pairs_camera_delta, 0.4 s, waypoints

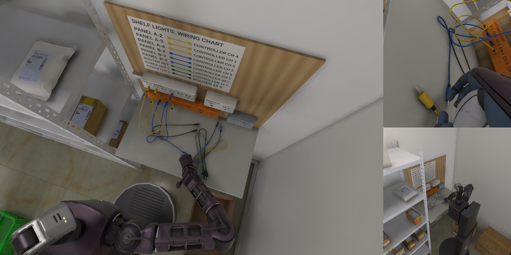R -23 190 1095, 22 20 96, -49 -82 28, 11, tips 14 23 90, 14 56 91, 6 36 62, -8 33 55, -18 33 50. Base. Camera 1977, 1 -33 -94

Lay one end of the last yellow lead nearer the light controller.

position x=-6 y=+4 z=+5 rotation rx=+0.0 ry=+0.1 rz=-0.1 grip=-3 thumb thumb_x=+0 thumb_y=+4 thumb_z=-1 index index_x=+0 index_y=-3 index_z=-1 middle middle_x=+0 middle_y=+0 middle_z=-1 ring ring_x=+0 ring_y=+0 ring_z=+0 little little_x=+0 little_y=+0 little_z=-1 | base forward=+0 left=+1 turn_left=+0.0
